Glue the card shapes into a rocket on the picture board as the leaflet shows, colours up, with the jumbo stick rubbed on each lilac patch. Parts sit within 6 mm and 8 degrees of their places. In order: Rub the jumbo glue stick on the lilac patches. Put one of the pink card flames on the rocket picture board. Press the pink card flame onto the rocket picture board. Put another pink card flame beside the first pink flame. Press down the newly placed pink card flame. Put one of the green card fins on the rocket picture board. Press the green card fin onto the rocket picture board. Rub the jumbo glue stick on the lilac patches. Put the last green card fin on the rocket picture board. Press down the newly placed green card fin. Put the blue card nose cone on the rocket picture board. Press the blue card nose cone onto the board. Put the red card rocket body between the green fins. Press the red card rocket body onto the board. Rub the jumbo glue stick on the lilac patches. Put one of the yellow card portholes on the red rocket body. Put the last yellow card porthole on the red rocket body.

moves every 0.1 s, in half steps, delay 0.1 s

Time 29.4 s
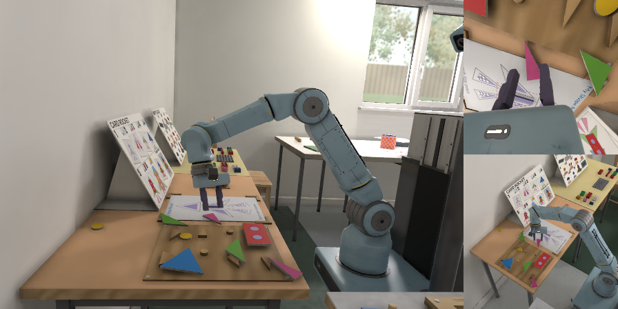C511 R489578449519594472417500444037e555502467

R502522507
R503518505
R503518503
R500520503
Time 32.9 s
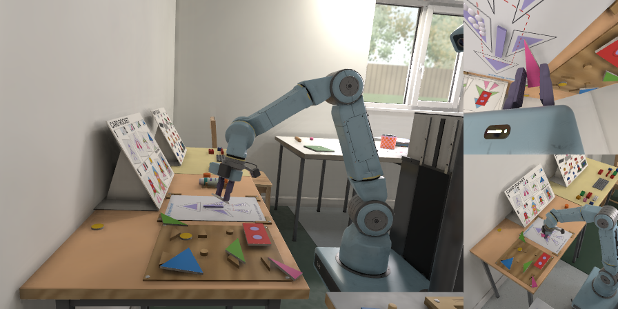C511 R500574462480597487578508437023e581488478

R518500519531410522500
R518502519533410519500
R519502518536412516500
R519502518538410513500
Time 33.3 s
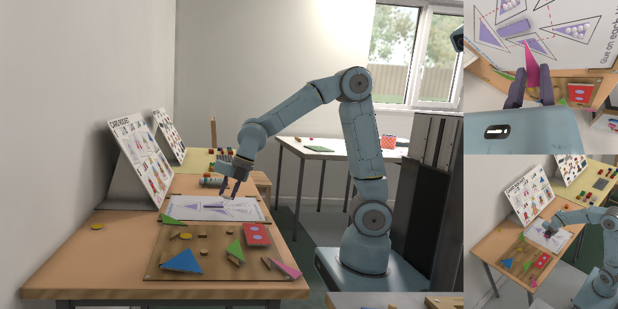C511 R504574467471595494595530504023e588485479

R519504521539412508500
R521506522540412504500
R522506520542410503500
R521508519538416500500
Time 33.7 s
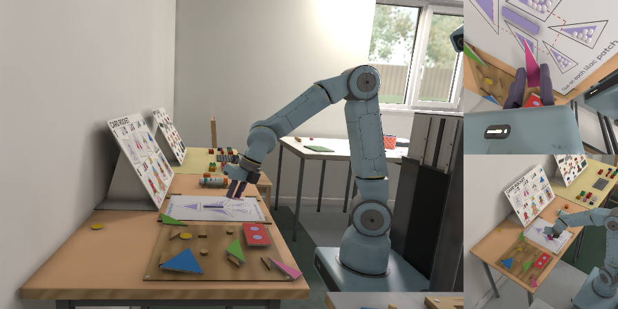C511 R509575471466594501568524569023e594484479

R519510518535428498500
R517514517527444496500
R516516513517464495500
R511514509508482496500
